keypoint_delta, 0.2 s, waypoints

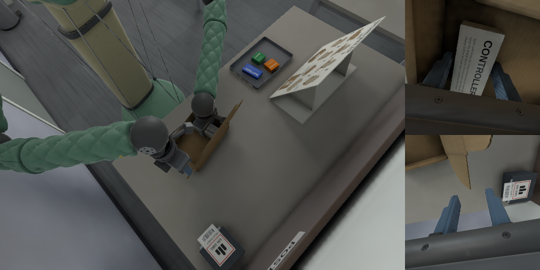R -119 657 156, 21 97 -14, 79 -26 -56, 40. L -61 901 393, 0 100 -1, -57 -1 -82, 59. Base. Camera 929, -8 93 37, 100 9 0

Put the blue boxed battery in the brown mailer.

R500500500 L500480501 B500500500
